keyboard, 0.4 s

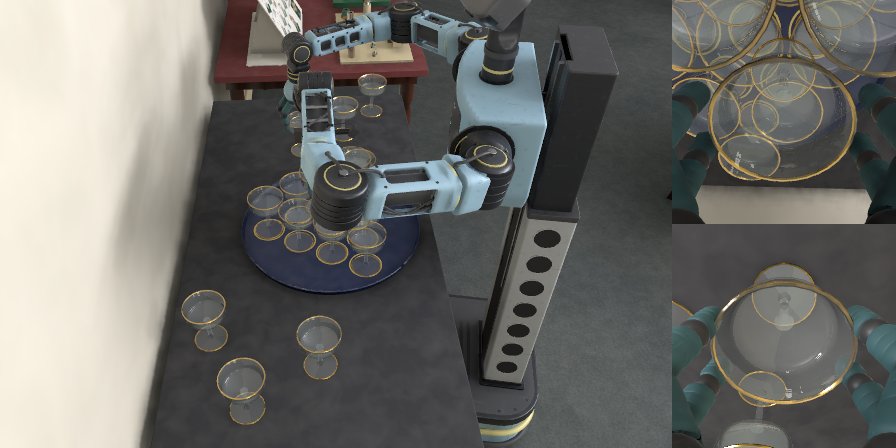R -109 977 1459, 0 100 0, -95 0 -30, 71, tips 19 -43 131, 19 44 132, -19 43 131, -19 -45 132. L -49 866 1079, 0 100 0, 7 0 -100, 90, tips 19 53 131, 19 -53 132, -19 -53 131, -19 53 132. Base. Camera 1080, -1 69 73, 100 1 0

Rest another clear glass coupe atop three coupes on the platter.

R> d1 r27 s2 x15 L> a5 r35 s7
